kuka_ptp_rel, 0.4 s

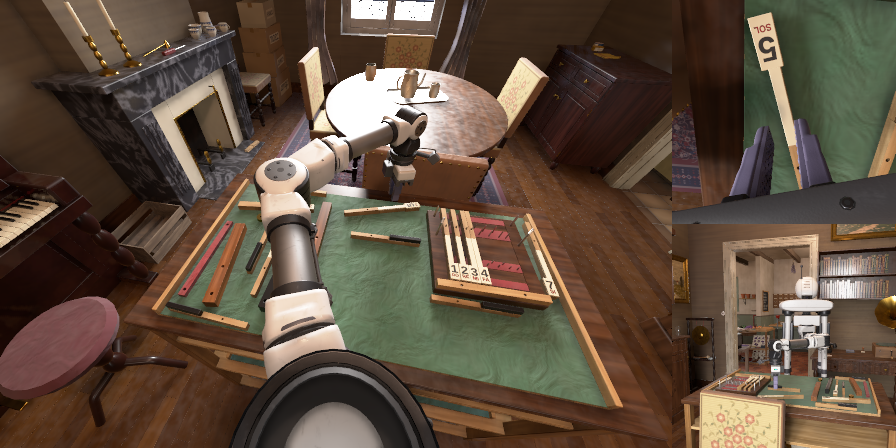R joints -19 95 90 74 85 91 29, 826 -190 86, 0 0 -100, -99 -11 0, 20. Torso joints 630. Base. Head -1 47. Camera 249 -1 581, 68 -1 -74, -2 -100 0

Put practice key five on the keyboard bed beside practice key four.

PTP_REL {A1 -0.25, A2 -3.33, A3 0.78, A4 0.75, A5 3.01, A6 -1.68, A7 -0.45}
